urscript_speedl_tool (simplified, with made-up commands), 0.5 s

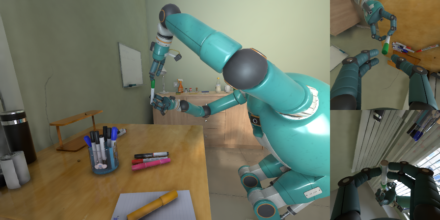R -72 106 737, -74 -28 -61, 42 52 -74, 10, tips 0 -15 130, 12 13 130, -12 11 132. L -47 -16 673, -31 75 58, -32 49 -81, 27, tips 0 22 146, 12 -22 147, -12 -21 147. Camera 303, -1 21 98, 100 5 0

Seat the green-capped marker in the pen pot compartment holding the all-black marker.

right: speedl(in_tool([0.000, 0.000, 0.000, 0.00, 0.00, 0.00]), a=5)
right: rq_move(255)
right: set_thumb([0.000, 0.000, 0.000])
right: set_index([0.000, 0.000, 0.000])
right: set_middle([0.000, 0.000, 0.000])
left: speedl(in_tool([0.002, 0.002, 0.035, 0.02, -0.02, 0.00]), a=5)
left: rq_move(209)
left: set_thumb([0.000, -0.005, -0.001])
left: set_index([0.000, 0.004, 0.000])
left: set_middle([0.000, 0.004, -0.001])
